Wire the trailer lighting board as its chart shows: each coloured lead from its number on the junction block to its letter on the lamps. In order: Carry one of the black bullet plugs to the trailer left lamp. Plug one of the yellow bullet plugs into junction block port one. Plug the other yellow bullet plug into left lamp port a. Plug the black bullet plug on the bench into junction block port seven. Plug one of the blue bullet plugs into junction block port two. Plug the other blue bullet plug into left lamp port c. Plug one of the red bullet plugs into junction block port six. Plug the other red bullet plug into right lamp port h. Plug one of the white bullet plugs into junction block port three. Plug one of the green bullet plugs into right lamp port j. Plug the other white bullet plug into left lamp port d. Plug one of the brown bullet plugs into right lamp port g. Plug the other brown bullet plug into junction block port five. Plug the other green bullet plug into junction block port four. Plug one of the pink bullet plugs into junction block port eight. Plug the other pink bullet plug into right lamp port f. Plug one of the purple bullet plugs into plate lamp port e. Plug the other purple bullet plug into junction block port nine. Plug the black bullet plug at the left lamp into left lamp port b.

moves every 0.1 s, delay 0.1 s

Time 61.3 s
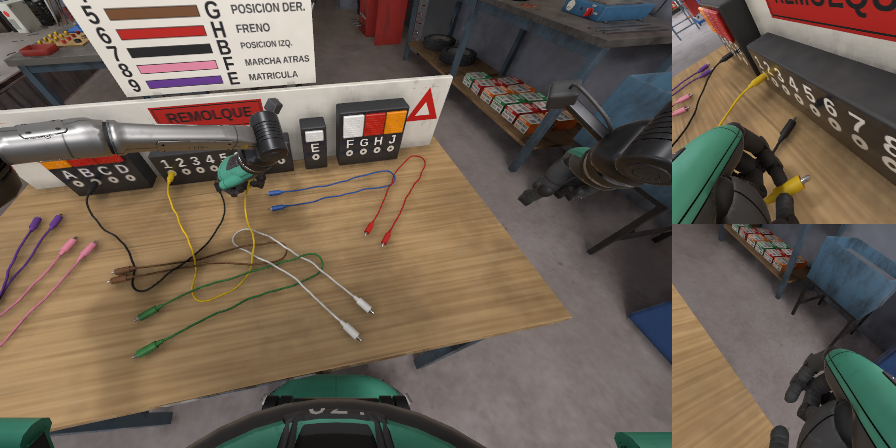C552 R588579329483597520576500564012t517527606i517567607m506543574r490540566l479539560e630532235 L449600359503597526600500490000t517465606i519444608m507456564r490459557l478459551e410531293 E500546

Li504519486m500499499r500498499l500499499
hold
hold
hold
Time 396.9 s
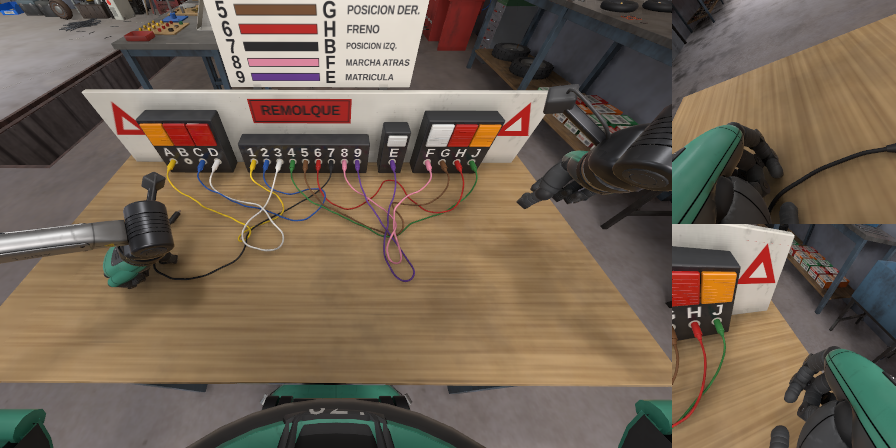C552 R588579328483597520576500564012t517527606i518566608m506543574r490540566l478539559e630533234 L406613312494597525598500520013t517473607i518433608m506457573r490459563l478460558e377533254 E500546

L500497500l500500501
L500491500r500501501
L500485500
L500478503501501500500r500501501
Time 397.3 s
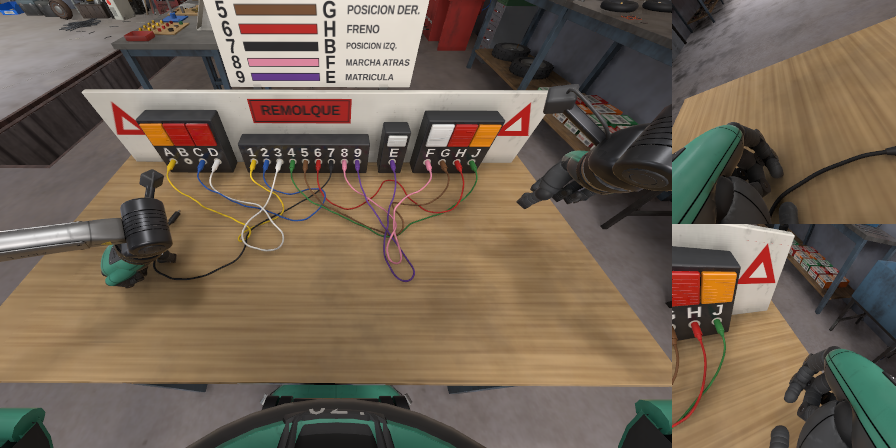C552 R588579328483597520576500565012t517527606i518566608m506543574r490540566l478539559e630533234 L406610312494597525598500520013t517473606i518433608m506457574r490459566l478460559e376533253 E500546

L499475510502504500500
L498472524503510500500
L497474538505516500500
L497482548507519500500
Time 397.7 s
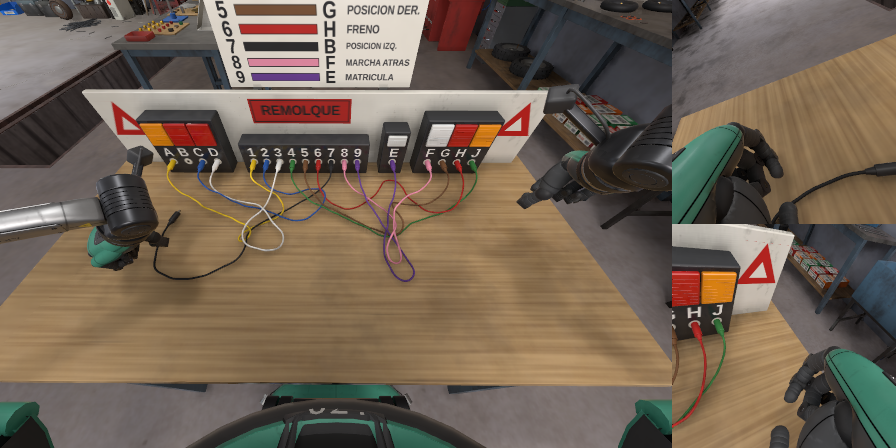C552 R588579328483597520576500565012t517527606i518566608m506543574r490540566l478539559e630533234 L406601318497596529599500511013t517473606i518433608m506457574r490460566l478460559e376532250 E500546

L496493550507519500500
L497503543505514500500
L498510531504509500500e505497514
L499512517
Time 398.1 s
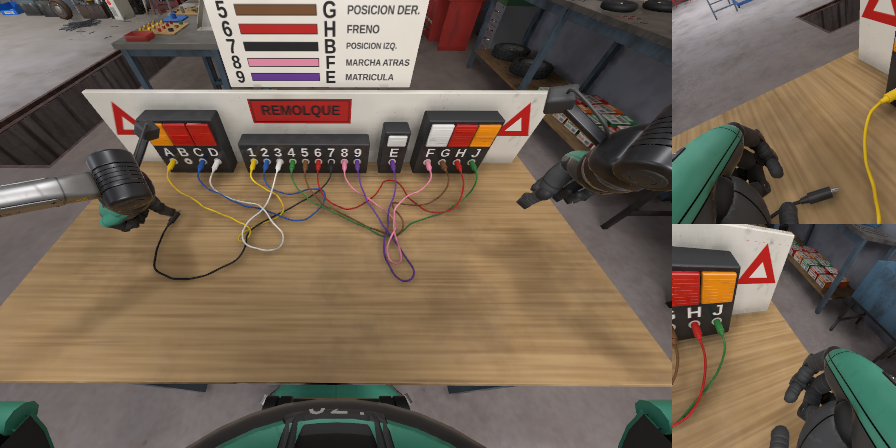C552 R588579328483597520576500564012t517527606i518566608m506543574r490540566l478539559e630533234 L405599336504593536599500489013t517473606i518433608m506457574r490460566l478460559e376531252 E500546

L500510508
L500506502
hold
hold
